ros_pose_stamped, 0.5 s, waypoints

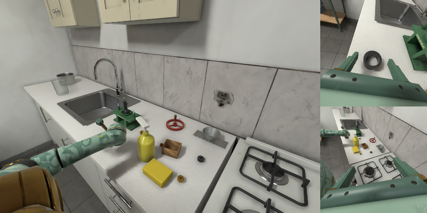R 377 -168 1317, 43 76 -48, 89 -28 35, 110. L 338 673 931, 4 81 -59, 100 -3 2, 85. Base. Head 44 27. Camera 127 64 1418, 64 62 -46, 69 -72 0
right_pose: {position: {x: 0.3773, y: -0.1680, z: 1.3168}, orientation: {x: -0.638, y: -0.579, z: -0.481, w: 0.161}}
right_gripper: {position: 0.1100}
left_pose: {position: {x: 0.3381, y: 0.6727, z: 0.9305}, orientation: {x: -0.638, y: -0.623, z: -0.330, w: 0.309}}
left_gripper: {position: 0.0853}
base: {forward: 0.0000, left: 0.0000, turn_left: 0.000}
head: {pan: 0.767, tilt: 0.477}

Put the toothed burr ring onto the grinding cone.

left_pose: {position: {x: 0.3385, y: 0.6892, z: 0.9087}, orientation: {x: -0.639, y: -0.623, z: -0.331, w: 0.308}}
base: {forward: 0.0000, left: 0.0001, turn_left: 0.000}
